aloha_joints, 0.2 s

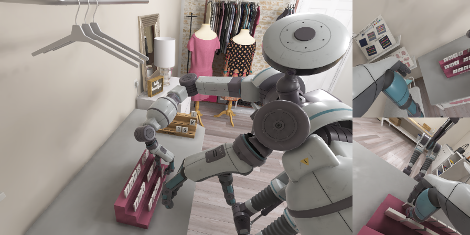R joints 102 40 -100 99 107 -83 -112, 577 -135 74, 10 -1 -100, -97 22 -10, 15, tips 21 39 153, 30 75 154, 6 75 154. L joints 34 79 30 140 84 -98 44, 459 380 495, -1 -1 -100, -100 1 1, 119, tips 21 14 152, 30 -130 154, 6 -130 154. Torso joints 458. Base. Camera 529 699 894, -1 -87 -50, -100 -2 5
[0.586, 1.372, 0.516, 2.449, 1.475, -1.708, 0.774, 1.00, 0.021, 0.014, 0.152, 0.030, -0.130, 0.154, 0.006, -0.130, 0.154, 1.774, 0.696, -1.747, 1.724, 1.863, -1.449, -1.959, 0.13, 0.021, 0.039, 0.153, 0.030, 0.075, 0.154, 0.006, 0.075, 0.154, 0.458, 0.000, 0.000, 0.000]

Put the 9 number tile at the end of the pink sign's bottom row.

[0.586, 1.370, 0.517, 2.450, 1.474, -1.710, 0.773, 1.00, 0.021, 0.013, 0.152, 0.030, -0.130, 0.154, 0.006, -0.130, 0.154, 1.788, 0.706, -1.735, 1.749, 1.873, -1.464, -1.941, 0.29, 0.021, 0.029, 0.153, 0.030, 0.086, 0.154, 0.006, 0.086, 0.154, 0.458, 0.000, 0.000, 0.000]
